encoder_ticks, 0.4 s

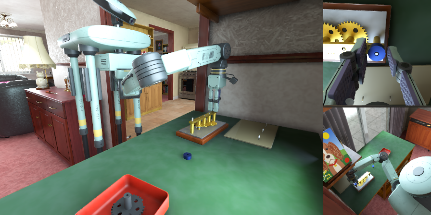R joints 29 105 -74 109 -71 100 82, 615 210 898, 0 0 -100, -3 100 0, 32. Torso joints 551. Base. Camera 931 -485 1083, -67 70 -25, 72 69 -1
2376,3240,1208,3288,1246,3187,2983,32,551,0,0,2048

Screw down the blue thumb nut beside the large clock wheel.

2377,3234,1211,3293,1243,3188,2381,32,551,0,0,2048
